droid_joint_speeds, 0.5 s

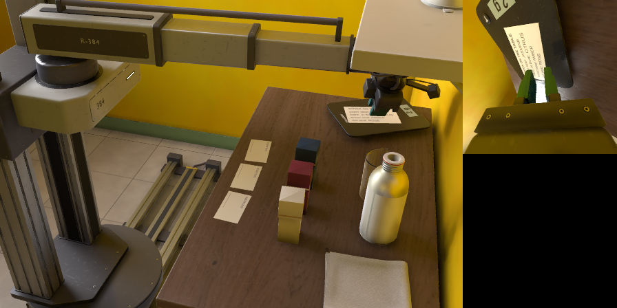R joints -5 184 178 27 -95 -9, 785 151 74, -13 45 -88, 24 -85 -47, 18. Torso joints 586. Base. Camera 770 -981 680, -24 79 -57, 96 30 0

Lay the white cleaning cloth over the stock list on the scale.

[0.01, 0.000, 0.000, 0.04, -0.01, 0.00, 0.81, 0.100, 0.000, 0.000, 0.000]
